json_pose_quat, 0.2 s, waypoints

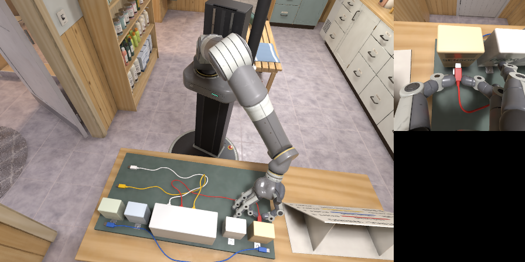R 504 476 57, 59 10 -80, 28 -96 9, 10, tips 0 -20 158, 30 94 176, 0 14 160, -30 94 177. Base. Camera 850 355 886, -56 -28 -78, -49 87 4
{"arm": {"position": [0.504, 0.476, 0.057], "rotation": [0.002, -0.937, -0.148, -0.317], "gripper": 0.010, "thumb": [0.000, -0.020, 0.158], "index": [0.030, 0.094, 0.176], "middle": [0.000, 0.014, 0.160], "ring": [-0.030, 0.094, 0.177]}, "base": [0.000, 0.000, 0.000]}

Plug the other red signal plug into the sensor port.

{"arm": {"position": [0.509, 0.477, 0.058], "rotation": [0.003, -0.937, -0.148, -0.317], "gripper": 0.000, "thumb": [0.000, -0.013, 0.154], "index": [0.030, 0.094, 0.177], "middle": [0.000, 0.003, 0.154], "ring": [-0.030, 0.094, 0.176]}}
